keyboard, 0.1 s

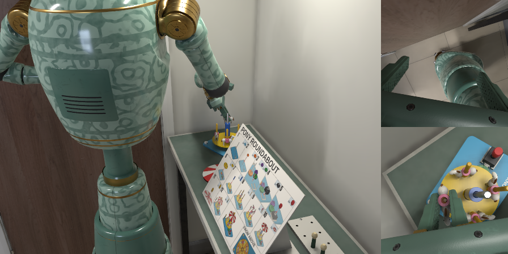R 138 752 1539, 47 88 -5, -10 0 -99, 17. L -427 689 1431, 7 98 20, 95 0 -31, 110. Base. Camera 866, -2 46 89, 100 4 0

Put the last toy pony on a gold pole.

R> f5 s1 x8
